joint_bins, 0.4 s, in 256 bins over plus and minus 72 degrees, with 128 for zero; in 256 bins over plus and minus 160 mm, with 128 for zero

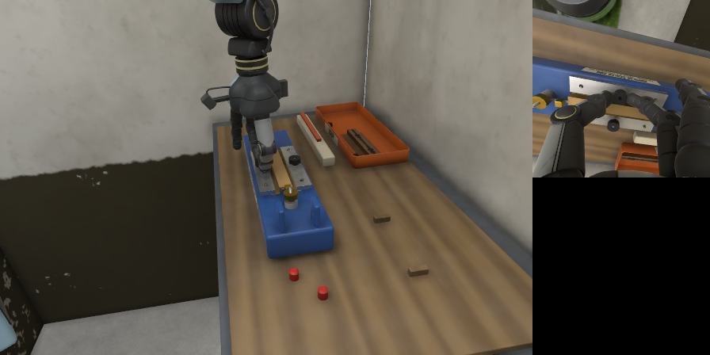R joints -3 31 1 114 0 36 -59, 649 33 104, 1 0 -100, 46 89 0, 21, tips 0 -25 176, 30 95 177, 0 19 178, -30 94 176. Torso joints 498. Camera 198 -487 455, 57 65 -50, 72 -69 -7

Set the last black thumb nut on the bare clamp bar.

128 128 128 128 128 128 128 47 128 124 128 128 131 127 128 133 128 128 131 126 128
